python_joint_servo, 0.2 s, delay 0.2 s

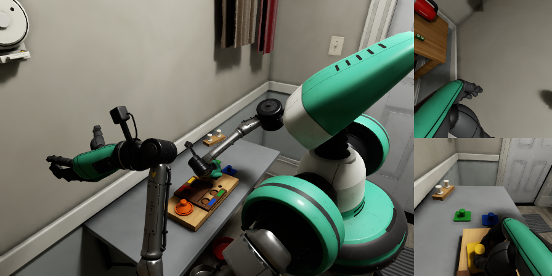R joints 100 11 -115 85 -114 105 12, 544 -105 52, 52 -15 -84, -27 -96 0, 5, tips 16 32 124, 16 59 126, 7 45 63, -10 42 56, -22 42 51. L joints 38 52 13 136 22 -98 140, 493 396 456, 99 -14 -4, -12 -93 35, 96, tips 15 12 123, 21 -106 124, 4 -106 125, -13 -107 122, -28 -104 102. Torso joints 231. Base. Camera -78 595 771, 57 -65 -50, -76 -65 -1
right.servo_j([1.738, 0.189, -2.011, 1.481, -1.983, 1.832, 0.210])
right.gripper.move(0.005)
right.move_thumb(0.016, 0.032, 0.124)
right.move_index(0.016, 0.059, 0.126)
right.move_middle(0.007, 0.045, 0.063)
right.move_ring(-0.010, 0.042, 0.056)
right.move_little(-0.022, 0.042, 0.051)
left.servo_j([0.664, 0.913, 0.225, 2.366, 0.379, -1.710, 2.438])
left.gripper.move(0.096)
left.move_thumb(0.015, 0.012, 0.123)
left.move_index(0.021, -0.106, 0.124)
left.move_middle(0.004, -0.106, 0.125)
left.move_ring(-0.013, -0.107, 0.122)
left.move_little(-0.028, -0.104, 0.102)
torso.move(0.231)
base.move(0.000, 0.000, 0.000)

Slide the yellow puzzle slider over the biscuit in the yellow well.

right.servo_j([1.731, 0.162, -2.005, 1.458, -1.978, 1.837, 0.210])
right.gripper.move(0.000)
right.move_thumb(0.017, 0.043, 0.121)
right.move_index(0.018, 0.048, 0.122)
right.move_little(-0.021, 0.041, 0.051)
